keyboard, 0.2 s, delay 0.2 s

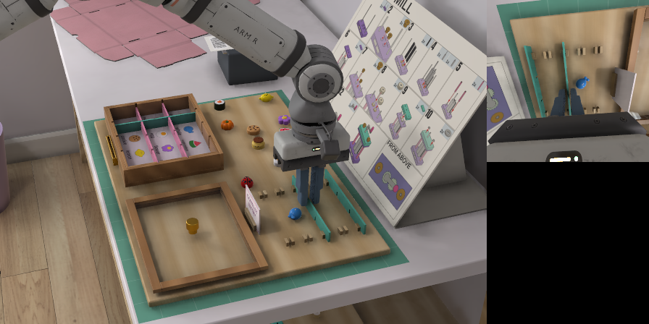R 100 758 1028, -1 100 0, -95 -1 -30, 10. Base. Camera 795, -1 56 83, 100 1 0

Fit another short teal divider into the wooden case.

> f1
